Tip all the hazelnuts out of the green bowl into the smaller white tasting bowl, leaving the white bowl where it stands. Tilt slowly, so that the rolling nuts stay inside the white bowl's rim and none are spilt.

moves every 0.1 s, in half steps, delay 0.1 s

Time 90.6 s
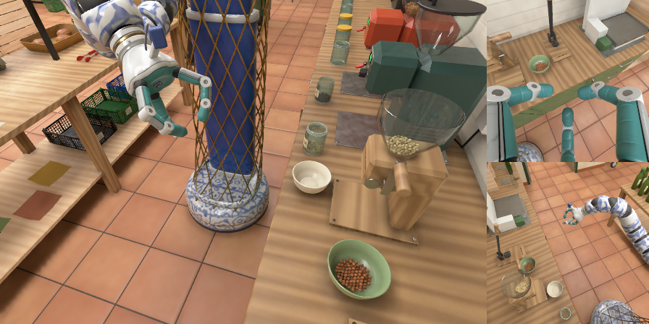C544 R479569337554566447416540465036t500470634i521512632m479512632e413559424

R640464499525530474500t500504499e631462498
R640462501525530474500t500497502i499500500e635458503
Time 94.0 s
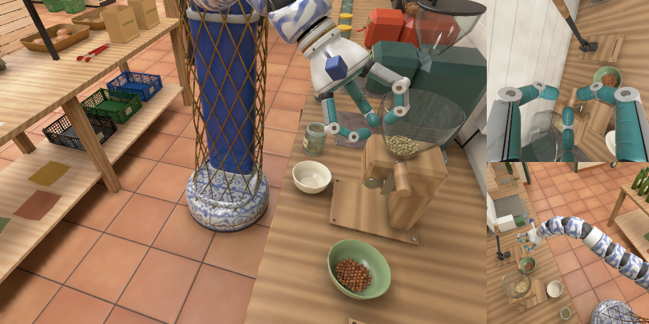C544 R551567331558565450451576542029t500477633i519512633m481512632e486535427

R499560504e499558503
R501562502e500560500
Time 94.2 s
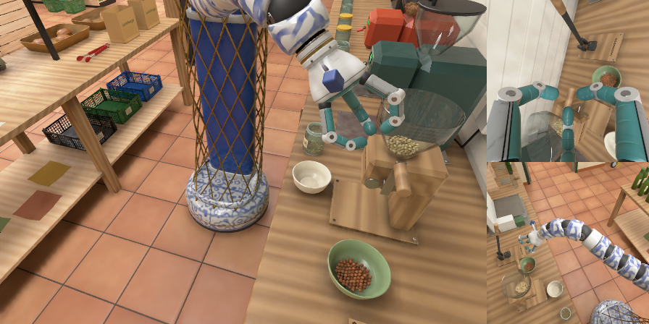C544 R551571331558565450451576542029t500477633i519512633m481512632e486540427

R501560502e500558500
R499558503e499560498
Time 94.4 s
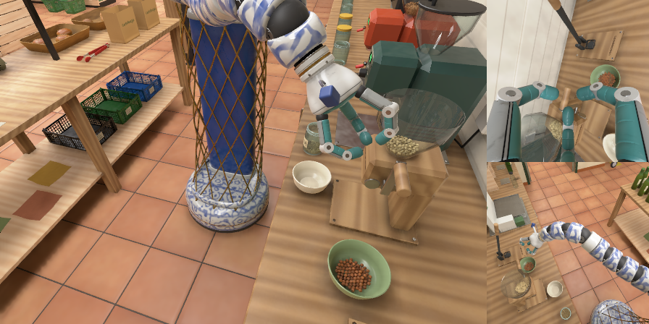C544 R551577331558565450451576542029t500477633i519512633m481512632e486545427

R499550503e500554500
R499552504e500556500
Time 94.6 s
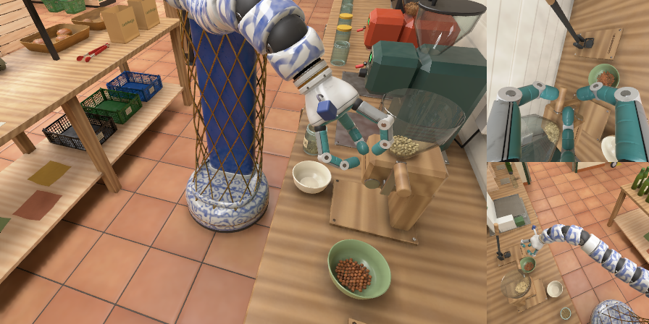C544 R551582331558565450451576542029t500477633i519512633m481512632e486550427

R499554504e500556500
R499550504e500552500
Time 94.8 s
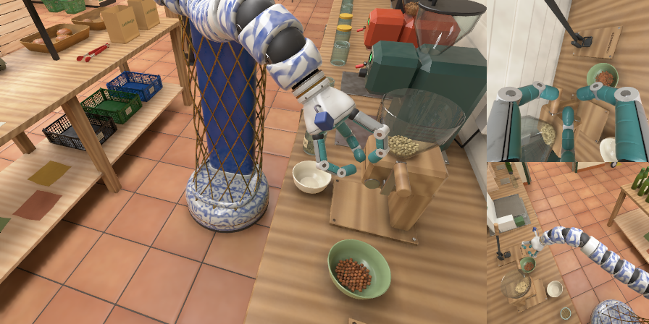C544 R551586331558565450451576542029t500477633i519512633m481512632e486554427

R499546503e498546501
R501548502e499550498
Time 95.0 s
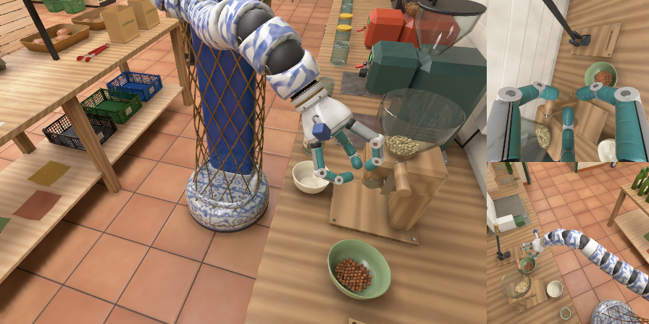C544 R551591332558565450451576542029t500477633i519512633m481512632e486559427

R501554502e499554498
R499550503e499554498
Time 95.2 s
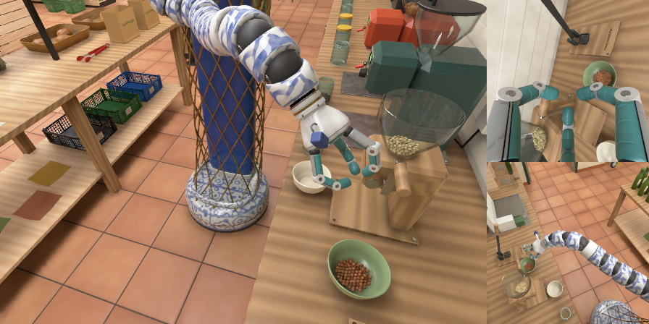C544 R551595331558565450451576542029t500477633i519512633m481512632e486563427

R499550503e498552501
R499552503e498554501
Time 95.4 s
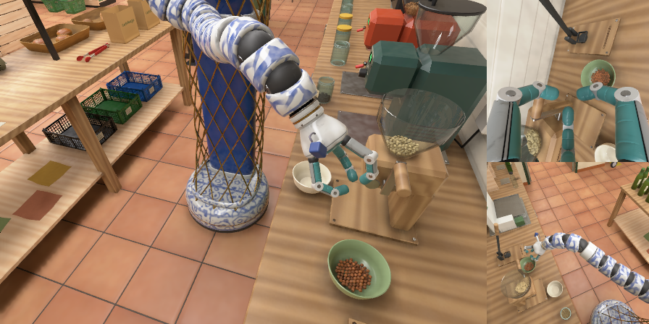C544 R551600331558565450451576542029t500477633i519512633m481512632e486568427

R499554503e500556500
R499554503e499558498
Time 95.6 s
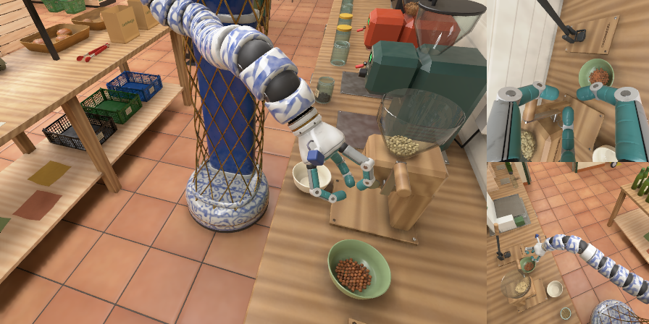C544 R551604331558565450451576542029t500477633i519512633m481512632e486572427

R499552503e499556498
R499550503e500552500
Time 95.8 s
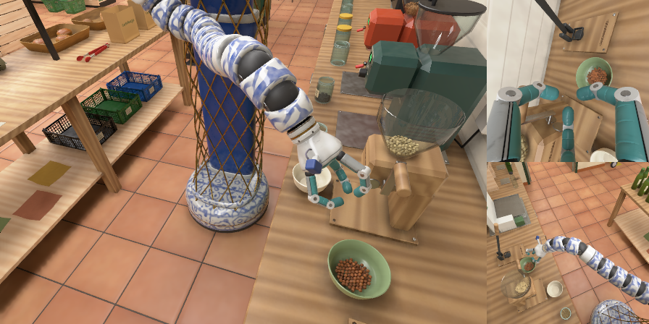C544 R551609331558565450451576542029t500477633i519512633m481512632e486577427

R499552503e500554500
R499554503e500556500
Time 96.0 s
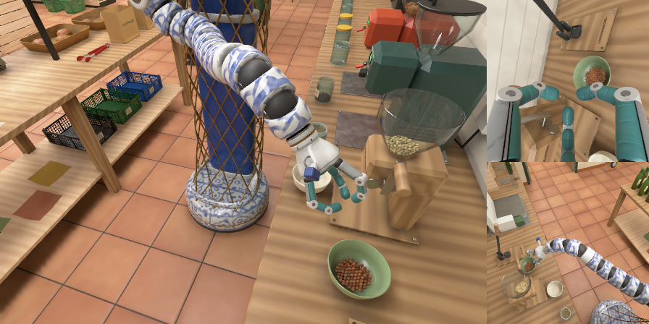C544 R551614331558565450451576542029t500477633i519512633m481512632e486582427

R501558504e500560500
R501558502e500560500
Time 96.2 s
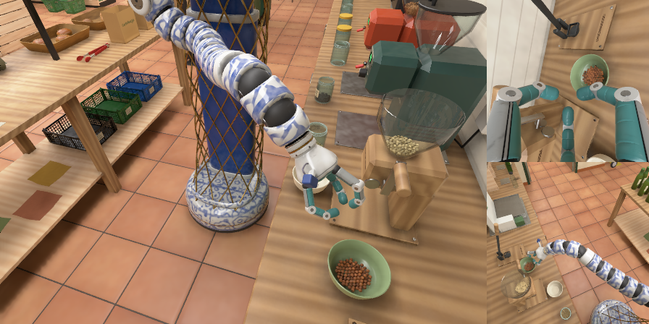C544 R551618331558565450451576542029t500477633i519512633m481512632e486586427

R501558502e500560500
R499556503e500556500
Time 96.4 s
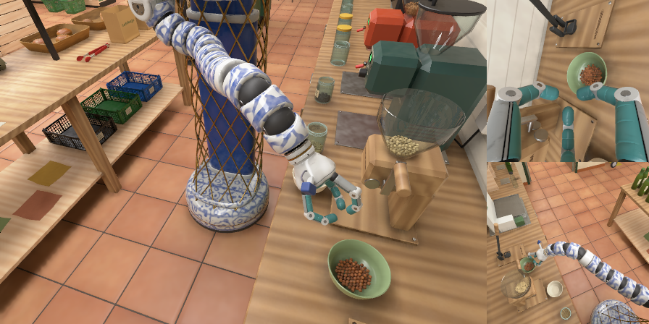C544 R551624331558565450451576542029t500477633i519512633m481512632e486591427

R499552503e498556501
R499554503e498556501
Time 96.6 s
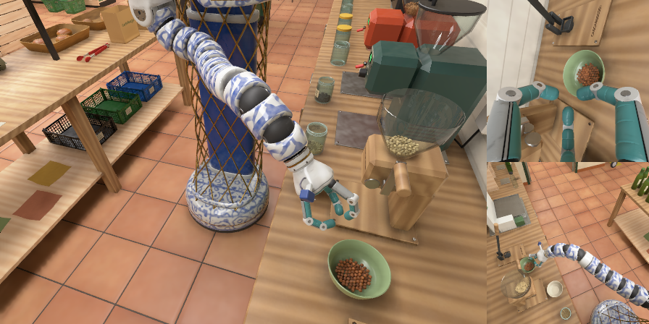C544 R551629331558565450451576542029t500477633i519512633m481512632e486596427

R499556503e499560498
R499556503e500558500
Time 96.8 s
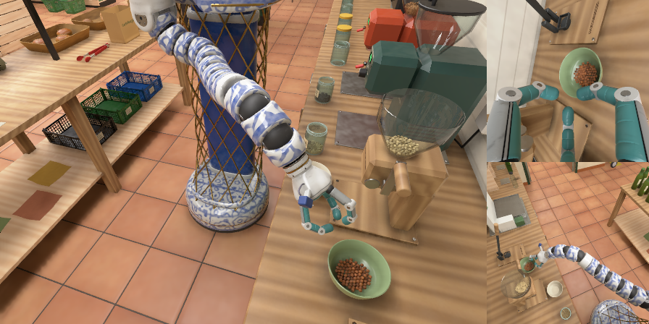C544 R551633331558565450451576542029t500477633i519512633m481512632e486601427

R499556503e500558500
R501554502e500556500
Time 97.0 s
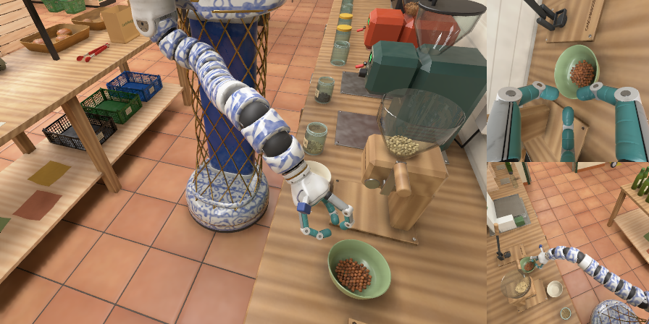C544 R551638331558565450451576542029t500477633i519512633m481512632e486606427

R501552502e500554500
R501544502e499550498
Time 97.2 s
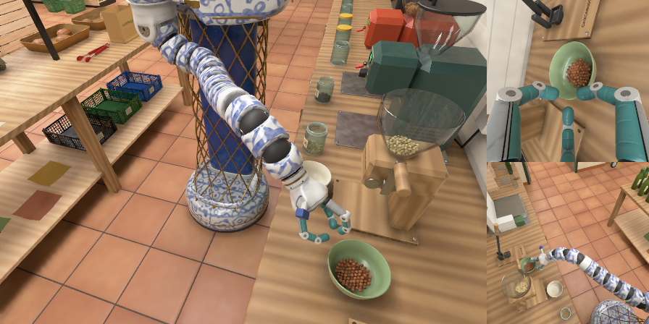C544 R551643331558565450451576542029t500477633i519512633m481512632e486611427

R499536503e497542499
R499526503e497532499
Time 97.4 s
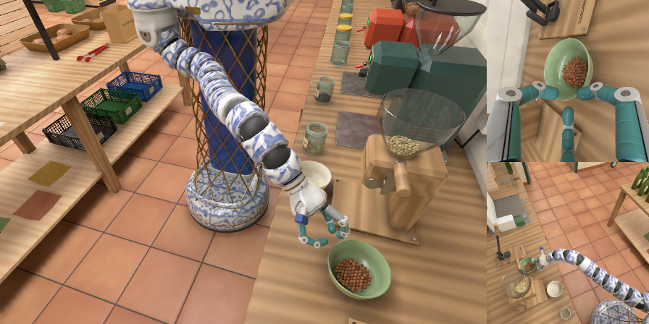C544 R551647331558565450451576542029t500477633i519512633m481512632e486615427

R499518503e499524498
Re498510501
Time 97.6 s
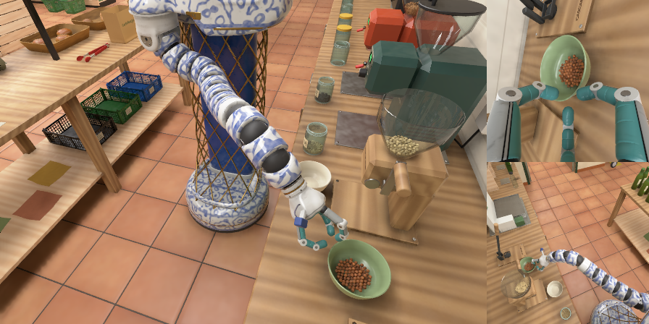C544 R551650331558565451451576542029t500477633i519512633m481512632e486618427

hold
hold
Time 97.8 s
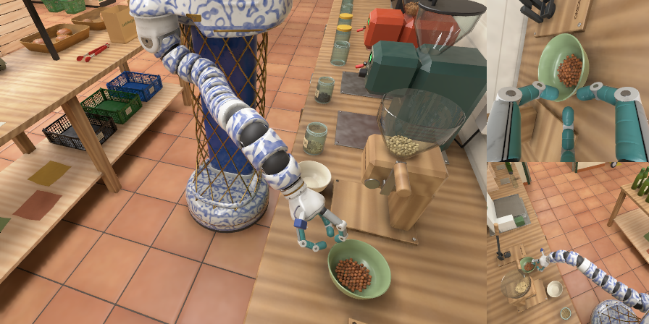C544 R551651332558565450451576542029t500477633i519512633m481512632e486620427

hold
R499502498
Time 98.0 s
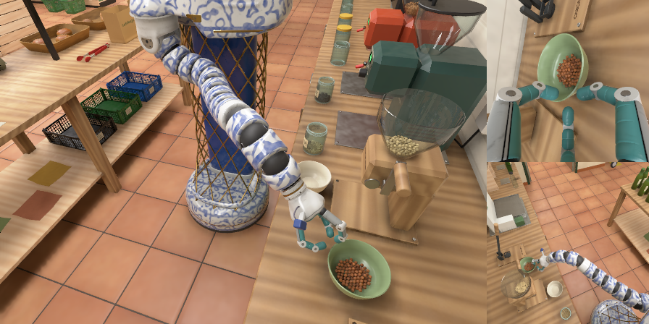C544 R551651331558565450451576542029t500477633i519512633m481512632e486619427

R500506494
R500518487
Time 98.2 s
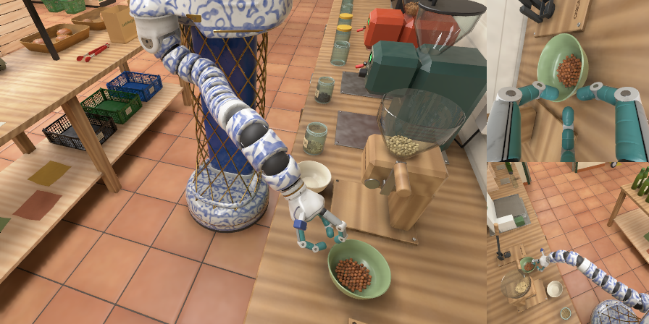C544 R551652331558565450451576542029t500477633i519512633m481512632e486619427

R502528482499500498500
R508540480
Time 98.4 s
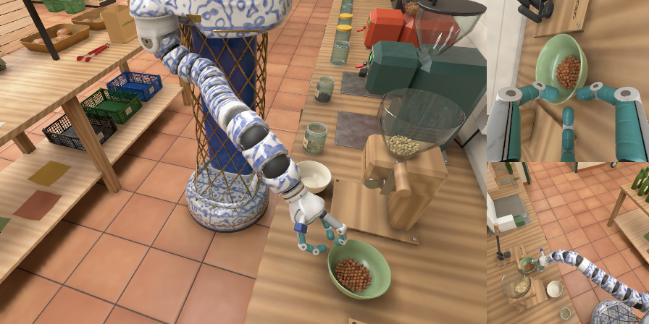C544 R551653330558565451451576542029t500477633i519512633m481512632e486619426

R513548483
R516548486
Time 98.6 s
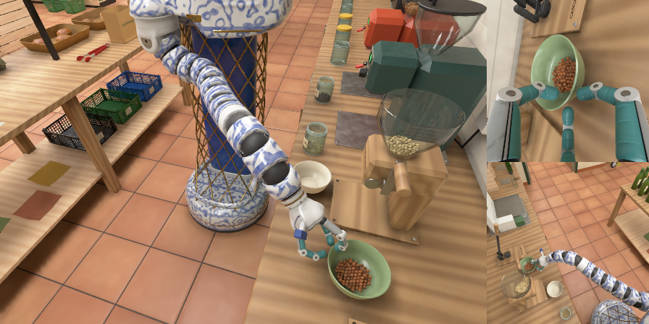C544 R552657328558564451451576542029t500477633i519512633m481512632e486620425

R513542489
R512532492
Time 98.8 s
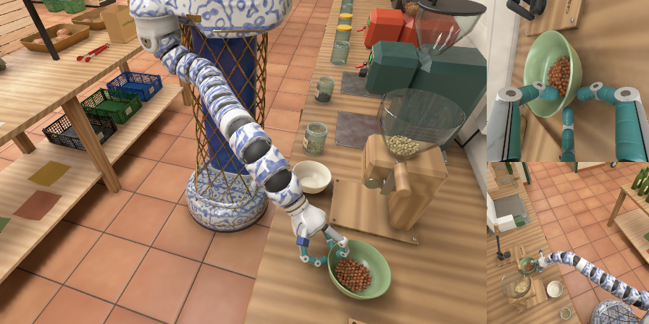C544 R553662327558565451451576542029t500477633i519512633m481512632e487620424

R511526494
R505518496
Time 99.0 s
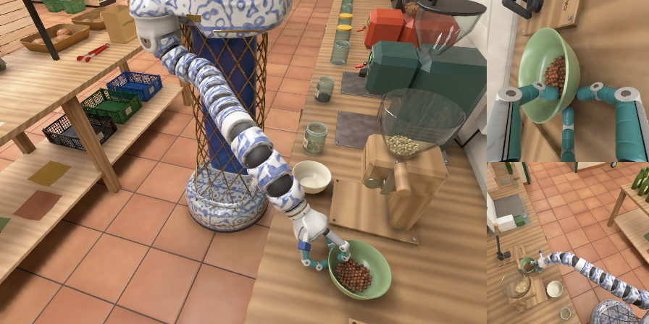C544 R554664326558564451451577542030t500477633i519512633m481512632e487621423

R502510499
R503504501
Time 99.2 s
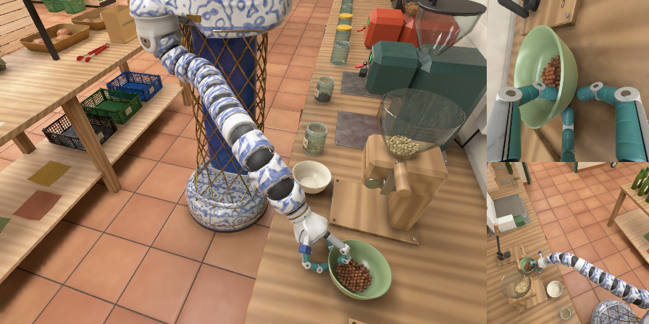C544 R555666325558564451451577542030t500477633i519512633m481512632e488621422

hold
hold
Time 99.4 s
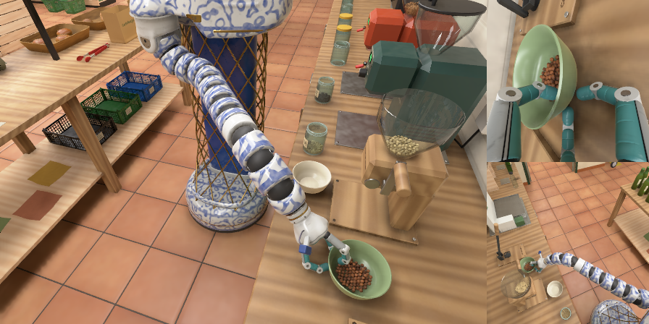C544 R555666325558564450451577542029t500477633i520511633m481511632e488621422

hold
Rm499500501
hold
Rt500508505
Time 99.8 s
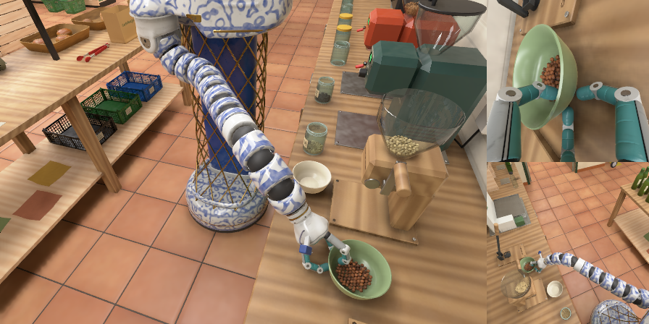C544 R555666325558564450451576542029t500477633i520511633m481511632e488621422

Rt500511502
Rt500514498
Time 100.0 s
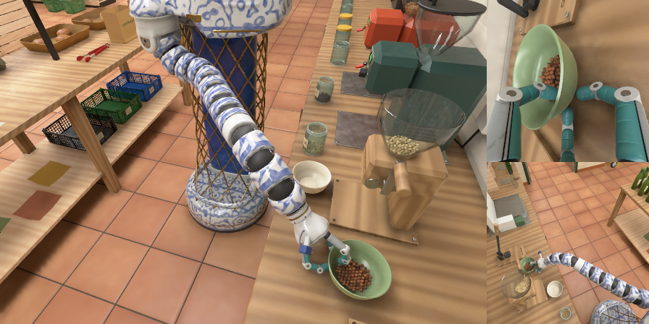C544 R555666325558564450451576542028t500479634i520511633m480511633e488621422

Rt500516494
Rt500516494
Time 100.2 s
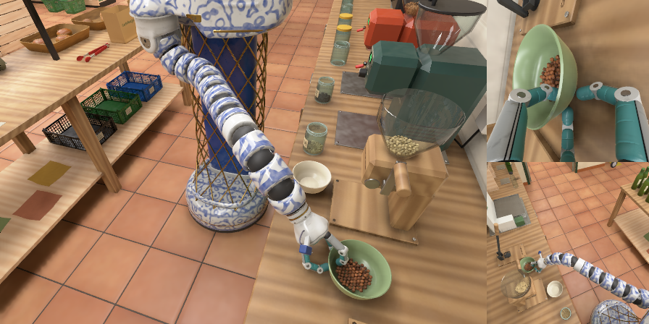C544 R555666325558564450451576542022t500488635i520511633m480511633e488621422

Rt500517490
Rt500517488
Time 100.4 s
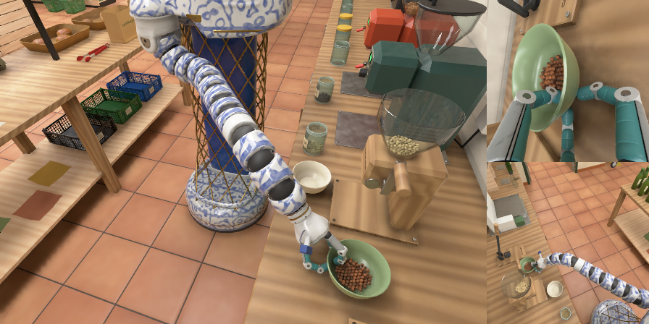C544 R555666325558564450451577542017t500496633i519512633m480511633e488621422

Rt500517488
Rt500517487
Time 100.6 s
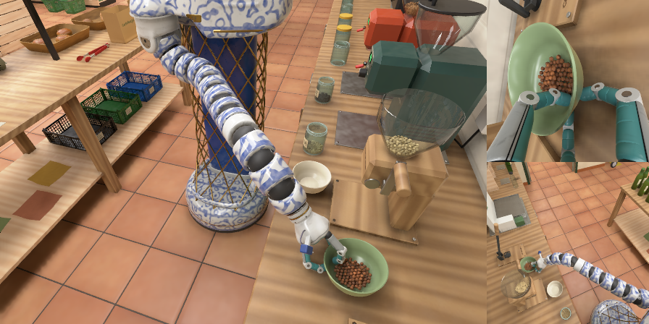C544 R555666325558564450451577542017t500498633i519514633m480512633e488620422

Ri501496499
Rt500517487i501495499
